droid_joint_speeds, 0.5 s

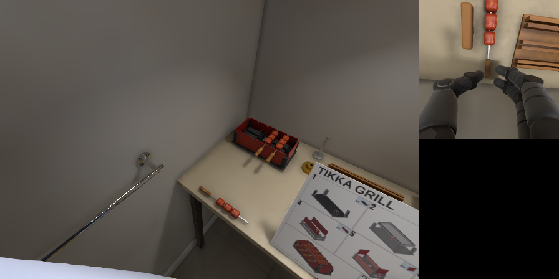R joints 113 53 -128 95 -67 11 48, 798 -471 67, 5 3 -100, 13 99 3, 22, tips 0 -23 176, 15 21 178, -15 21 178. Torso joints 701. Base. Camera 128 34 661, 63 37 -69, 50 -87 -1

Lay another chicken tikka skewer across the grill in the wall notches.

[-0.18, 0.03, 0.12, -0.03, 0.01, -0.10, -0.04, 0.86, 0.000, 0.000, 0.000, 0.000, 0.000, 0.000, 0.000, 0.000, 0.000, 0.001, 0.000, 0.000, 0.000]
